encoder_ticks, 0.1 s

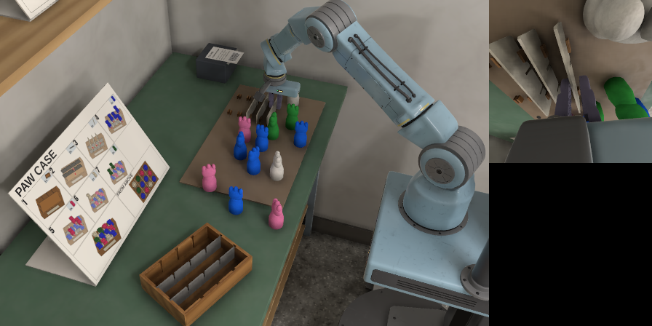R joints 21 57 -19 82 9 52 28, 572 -320 847, 0 0 -100, -100 -1 0, 13. Torso joints 542. Base. Camera 202 998 1866, 24 -69 -68, -94 -34 1
2288,2695,1833,2983,2149,2638,2364,13,542,0,0,2048

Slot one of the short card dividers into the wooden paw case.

2288,2696,1835,2986,2152,2633,2365,13,542,0,0,2048
